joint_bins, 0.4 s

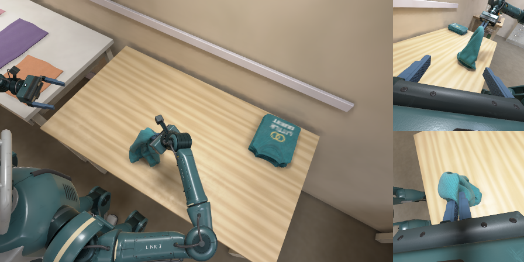R joints 91 61 -85 107 -61 60 -42, 459 -143 1032, 10 68 -72, 99 -14 1, 5. L joints 108 102 -110 116 -23 51 -78, 392 301 1077, 42 -87 -25, -90 -44 0, 110. Torso joints 379. Base. Camera 192 -465 1844, 41 21 -89, 51 -86 3

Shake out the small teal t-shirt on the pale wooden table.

153 126 137 138 136 117 167 16 137 129 121 128 125 129 131 255 128 128 128 128
